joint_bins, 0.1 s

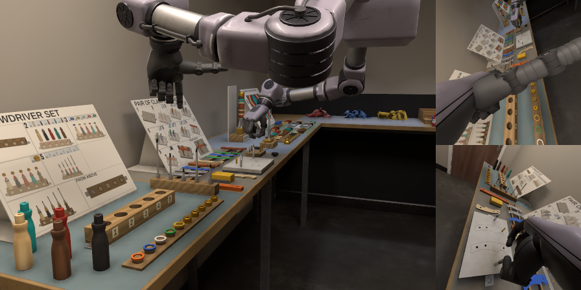R joints 0 45 77 -97 70 101, 416 -388 952, 0 0 -100, 49 87 0, 8, tips 16 30 108, 22 63 109, 5 44 74, -11 40 66, -27 38 59. L joints 7 56 108 -102 87 138, 390 329 1122, -9 15 -99, -49 85 17, 76, tips 122 -1 32, 30 -143 97, 5 -40 64, -11 -38 59, -27 -36 55. Torso joints 763. Base. Camera -4 1054 1196, 37 -91 -18, -93 -37 0

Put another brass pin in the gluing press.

129 128 127 128 128 128 23 128 128 128 128 128 128 128 128 128 128 128 128 128 128 128 129 127 128 127 129 128 200 128 128 128 128 128 128 128 128 128 128 128 128 128 128 128 128 131 126 128
